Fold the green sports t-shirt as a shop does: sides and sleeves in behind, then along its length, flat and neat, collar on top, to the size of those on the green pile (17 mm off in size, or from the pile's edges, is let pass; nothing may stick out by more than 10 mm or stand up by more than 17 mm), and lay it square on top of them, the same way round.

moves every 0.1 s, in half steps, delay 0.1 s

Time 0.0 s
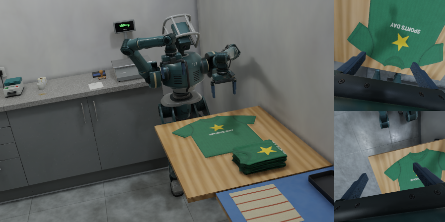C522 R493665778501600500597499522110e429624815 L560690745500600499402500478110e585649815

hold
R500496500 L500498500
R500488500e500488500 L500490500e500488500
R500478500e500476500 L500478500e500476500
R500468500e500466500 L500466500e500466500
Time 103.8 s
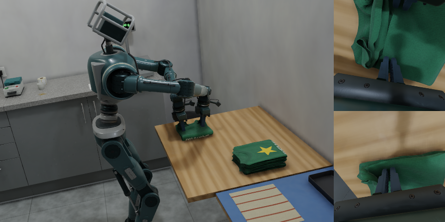C522 R528732743488599506521509403011e508649675 L500733734508599511523509403010e481657800

R498500508500500500507 L498500508500500500507
R498500508 L498500506
R498500506500500500506 L498500506500500500506
R498500508 L498500508
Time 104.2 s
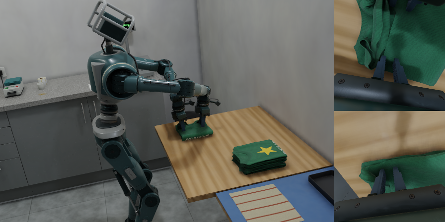C522 R527732744488599506521509403024e508649677 L499732736508599511523509403023e481657801

R498500508500500500507 L498500508500500500507
R498500508 L498500508
R498500506500500500506 L498500506500500500507
R498500506 L498500506
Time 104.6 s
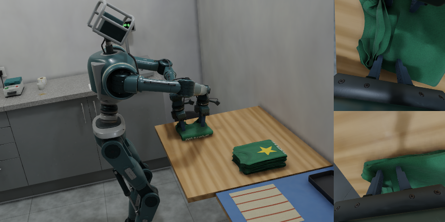C522 R527732746488599506521509403037e508649678 L499732738508599511523509403036e481657803

R498500506500500500507 L498500506500500500506
R498500508 L498500508
R498500508500500500506 L498500508500500500506
R498500508 L498500508
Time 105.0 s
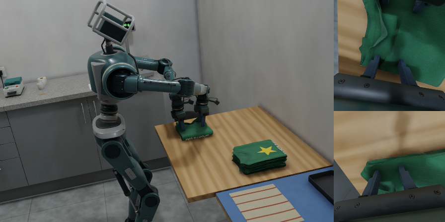C522 R527732747488599506521508403050e508649679 L499732739508599511523509403049e480657805

R498500506500500500507 L498500506500500500507
R498500508 L498500506
R498500508500500500506 L498498506500500500506
R498500508 L498498508
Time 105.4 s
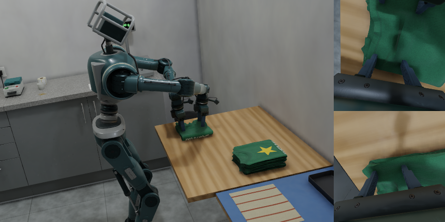C522 R526732749488599506522508403062e508649681 L498732741508599511523508403062e480657806

R498500506502500500507 L498500508500500500507
R498500506 L498500508
R498502506500500500506 L498500506500500500506
R498500508 L500500506
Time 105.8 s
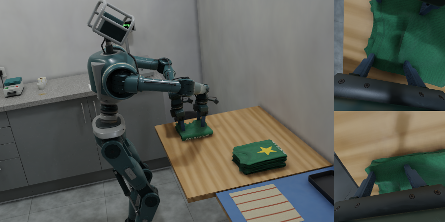C522 R526732751488599507522509403075e508649681 L498732742508599510523508403075e480657808

R498500508500500500507 L498500508500500500507
R498500508 L498500508
R498500506500500500504 L498500506500500500504
hold
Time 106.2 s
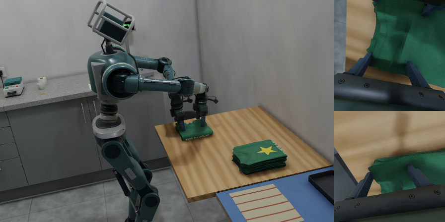C522 R525731752488599506522509403088e508650683 L498732744508599510523508403087e480656810

L500500502
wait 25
R500498500 L500498500
R500496500 L500494500
R500492500 L500490500
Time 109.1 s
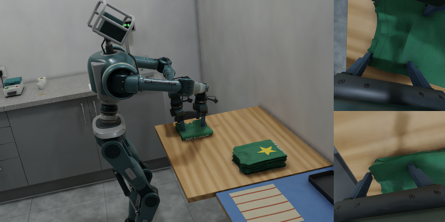C522 R525731752488599506522509403088e508649683 L498731744508599510523508403088e480656810

R500488500500502502500 L500488500
R502484500 L500486500502500500500
R502484500 L500484500
R500484500 L500484498
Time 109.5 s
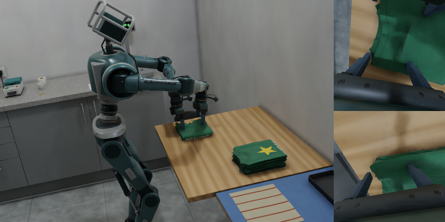C522 R525728752487599506521509403088e509648683 L498729744508599511523509403088e480655810

R500486500500500500497 L500486500500500500497
R500488502 L500488500
R500488504500500498493 L498488502498500502491
R500488506498500496500 L498488504496500502500
